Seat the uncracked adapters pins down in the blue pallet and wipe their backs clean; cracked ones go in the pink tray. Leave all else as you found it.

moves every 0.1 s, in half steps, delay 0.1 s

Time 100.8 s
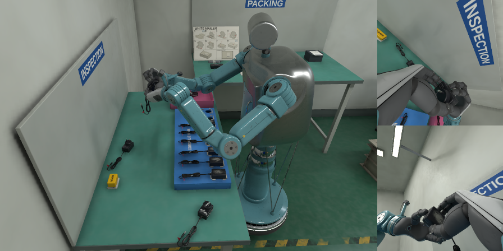C535 R462622515512503401433426489033t515523624i522571625m504571625e524666608 L462622509487496599574433507054t515488625i521419626m504419625e537660455

B500441500
B499446500
B499453500
B500460500
B500468500
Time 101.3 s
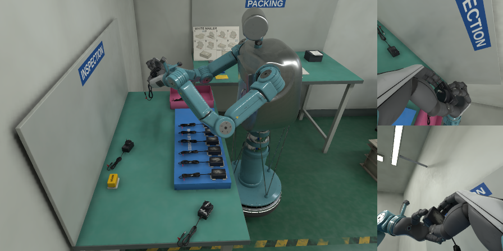C535 R461622545512503401433426489033t515523624i522571625m504571625e523666636 L461622540487496599574433507054t515488625i521419626m504419625e536660483

Rt503528491 B500477500
B500487500
hold
hold
hold
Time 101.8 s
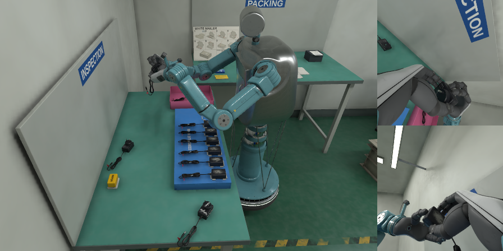C535 R460622554512503401433426489033t516523624i522571625m504571625e523666643 L461622548487496599574433507054t515488625i521419626m504419625e535660490

hold
hold
hold
R500498500 L500498500t502473495i499518497m501510498
R500496500 L500496500t501488499i499508499m500504499
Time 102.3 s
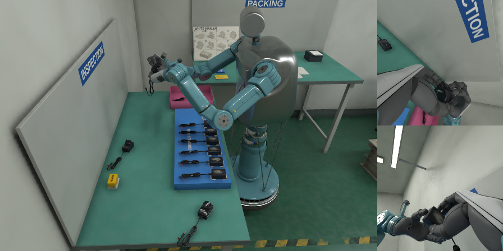C535 R461622553512503401433426489033t516523624i522571625m504571625e523666643 L461622548487496599574433507054t515488625i521419626m504419625e535660490

R500496500 L500496500t500501500i500499500m500499500
R500496500 L500496500t500501500
R500496500 L500496500t500501500i500498500m500498500
R501498504 L501498496t500501500i500498500m500498500
R503506518505498503500 L503504474t500503500i500496500m500496500
